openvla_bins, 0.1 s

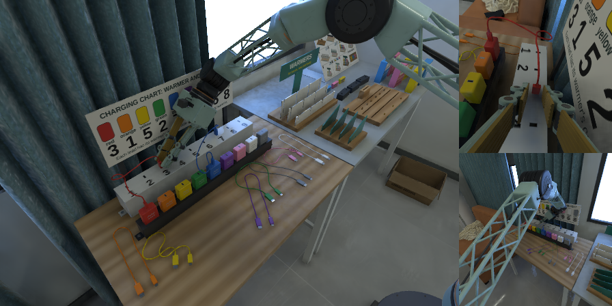R -228 18 931, -54 83 13, -67 -52 53, 29. Camera 744, -2 -75 -66

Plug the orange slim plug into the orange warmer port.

129 126 128 128 128 128 42
